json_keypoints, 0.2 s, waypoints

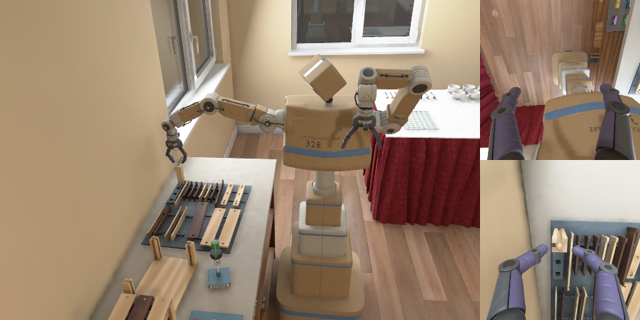R -29 -797 168, -9 2 -100, 6 100 2, 39, tips 0 -28 146, 0 28 147. L 251 132 438, 0 0 -100, 0 -100 0, 126, tips 0 75 146, 0 -74 147. Base. Camera 1796 -83 1271, -85 -17 -50, -16 98 -6
{"right": {"points": [-18.0, -800.0, 287.6, -30.3, -826.8, 167.6, -27.1, -767.7, 168.7], "thumb": [0.0, -28.2, 146.4], "index": [0.0, 27.6, 146.7]}, "left": {"points": [251.3, 131.9, 558.4, 251.1, 58.9, 438.4, 251.0, 205.0, 438.5], "thumb": [0.0, 74.6, 146.0], "index": [0.0, -74.0, 146.6]}, "base": [0.0, 0.0, 0.000]}

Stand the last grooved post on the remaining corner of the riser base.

{"right": {"points": [-17.3, -800.5, 286.4, -29.7, -827.1, 166.4, -26.4, -768.3, 167.5], "thumb": [0.0, -28.1, 146.4], "index": [0.0, 28.0, 146.5]}, "left": {"points": [251.3, 131.8, 558.4, 251.2, 58.9, 438.3, 251.0, 205.0, 438.4]}, "base": [-0.1, 0.0, 0.000]}
